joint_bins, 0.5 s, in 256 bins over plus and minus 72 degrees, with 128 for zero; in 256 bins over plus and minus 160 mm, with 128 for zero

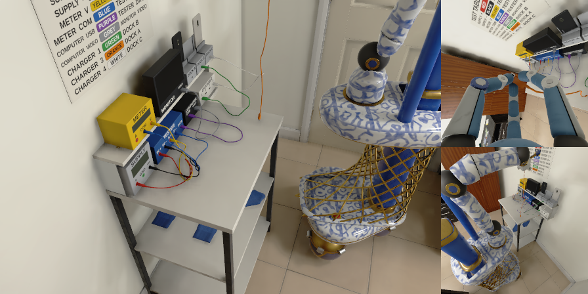R joints 15 -23 1 108 59 54 114, 470 76 1375, 78 51 -36, -30 -19 -93, 11, tips 0 -11 144, 15 7 146, -13 5 146. Torso joints 515. Base. Camera 467 1266 1749, 11 -73 -67, -99 -11 -4

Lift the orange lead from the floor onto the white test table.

128 132 137 124 125 120 135 0 128 128 128 128 128 128 128 128 128 128 128 128 128
